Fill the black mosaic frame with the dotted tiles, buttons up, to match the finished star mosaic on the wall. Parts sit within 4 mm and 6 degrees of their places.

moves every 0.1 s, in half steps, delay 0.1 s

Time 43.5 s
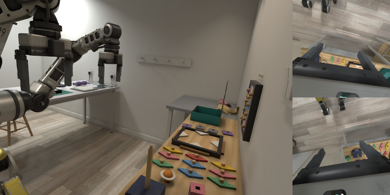C513 R438526362500600500543500590110e381505334 L463531440500600500543500590110e405501476

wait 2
L498498504500498500500
L497498510499494498500
L498496517498490497500
L495496524496486498500
L492496529495484496500
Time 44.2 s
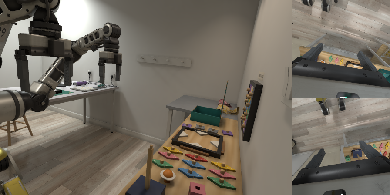C513 R438526362500600500543500590110e381505334 L463530443501600499538501592110e404502477

L490496533494480495500
L489496539492476496500
L489496541492474496500
L486500544490472497500
L484502545488470497500
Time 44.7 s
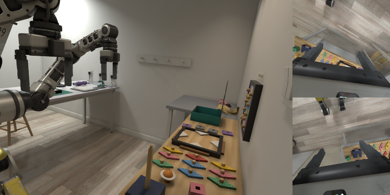C513 R438526362500600500543500590110e381505334 L460530453506600492518506598110e399505485

L484506548488468497500
L485510547486466498500
L484514545483466498500
L483518541482466499500e477550543
L485522537481466502500e483554541
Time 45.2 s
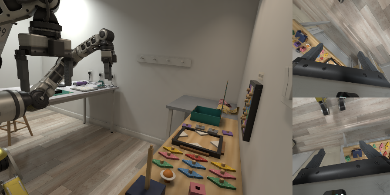C513 R438526362500600500543500590110e381505334 L455532465513597481488521597110e391514496

L489526529480466503500e488556537
L491530522478468504500e491558535
L494530515479470506500e498562530
L498530507479472506500e504560525
L500530497479474506500e509562521
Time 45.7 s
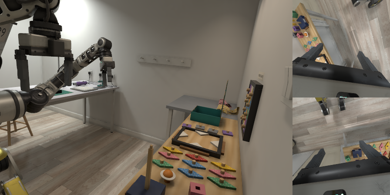C513 R438526362500600500543500590110e381505334 L453540471517593467459538583110e388530506

L503528488479478509500e518562517
L506528478482484509500e529560511
L510526467483488508500e535558506
L510520457485492507500e544550499
L511516446488498507500e552546493
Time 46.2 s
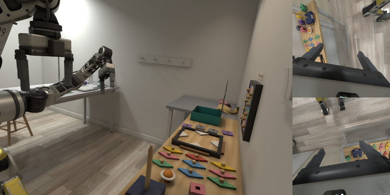C513 R438526362500600500543500590110e381505334 L454547465518587453443548567110e393546510

L511514439490506507500e560538486
L511508429494512505500e564528481
L507504421498520501500e569516472
L504502414506528498500e575508463
Re499498496 L498502408509536495500e576494457
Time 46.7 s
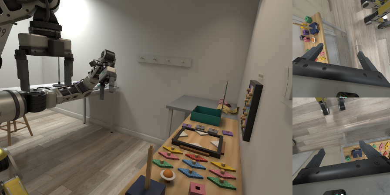C513 R438526362500600500543500590110e381505335 L457549447509585448449549570110e409555505

L490500405514544492500e571482451
L485498408518548491500e565470447
L483502415521550489500e559464445
L480502425521550489500e550458444
L477502434523548490500e541458446
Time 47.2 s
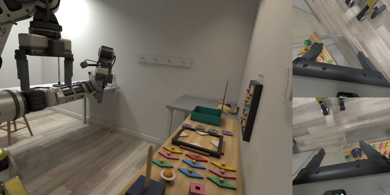C513 R438526362500600500543500590110e381505334 L454550423497592461487538592110e429549492

L477502444523542490500e533454447
L479502453523538490500e525456451
L480502460523534490500e519460455
L482502466521530491500e513460457
L485502474518526491500e508464464
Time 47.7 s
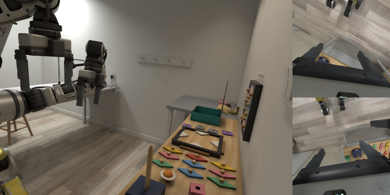C513 R438526362500600500543500590110e381505334 L448550409495599484525516595110e437538477

L487500480517522492500e504468469
L488500484514516495500e502474476
L491500489510512497500e501480479
L494500492508510497500e500486487
L496500495505506496500e498488491
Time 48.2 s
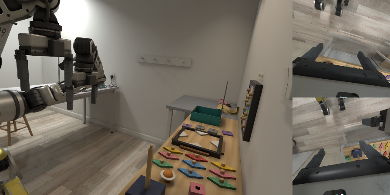C513 R438526362500600500543500590110e381505334 L445551405499600498541502591110e438529469

hold
hold
hold
B500500502
B501500509
B502500518
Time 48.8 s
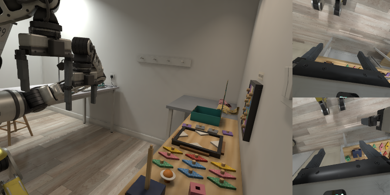C513 R438526362500600500543500590110e381505334 L445550404500600500543500590110e438528469

B503500527
B504500535
R501500502 B505500543
L501502502 B506500551
B507501558
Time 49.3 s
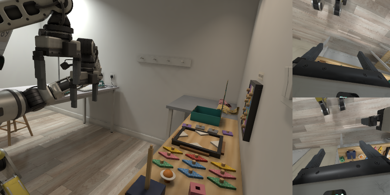C513 R443526372500600500533500594110e389505338 L444550415500600500533500595110e431528478

R498500501 B507501564
L498500501 B508500569
B508500573
B509501577
R501500502 B509501580
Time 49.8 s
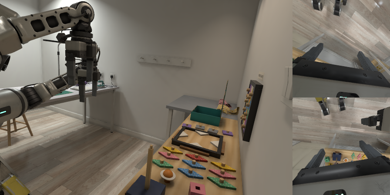C513 R449526396500600500509500600110e405505350 L440551438500600500509500600110e411528496

B509501582
B509501582
B509501582
B509500581
B509500579
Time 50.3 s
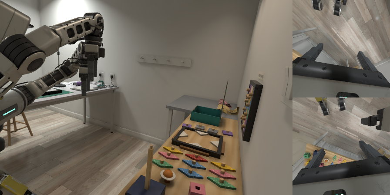C513 R448526427500600500478500598110e419505370 L426551464500600500478500598110e382528511

B509500576
B508501571
B507501566
B507501561
B506500555
